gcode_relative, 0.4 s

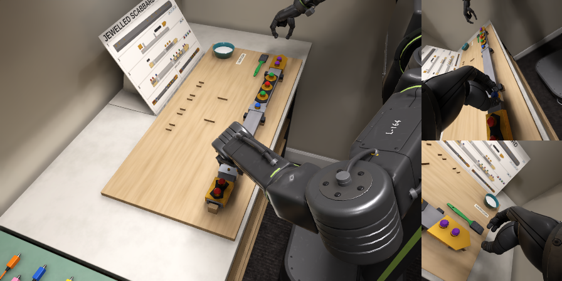R 431 -385 125, 0 -1 -100, 100 1 0, 28, tips 12 19 104, 20 59 105, 6 60 105, -9 34 55, -18 33 50. L 384 239 95, 0 2 -100, -25 97 2, 11, tips 12 -26 104, 20 -48 106, 5 -51 105, -8 -34 48, -18 -34 43. Base. Camera 237 763 744, 28 -64 -71, -93 -37 -3

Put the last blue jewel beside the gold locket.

T1 G91 G1 X0.0 Y0.0 Z0.0 A0.0 B0.0 C0.0 S28.5
T2 G91 G1 X13.2 Y-4.3 Z-0.2 A0.0 B0.1 C29.9 S0.0
T2 M100 (ring) 0.2 -0.9 -0.8
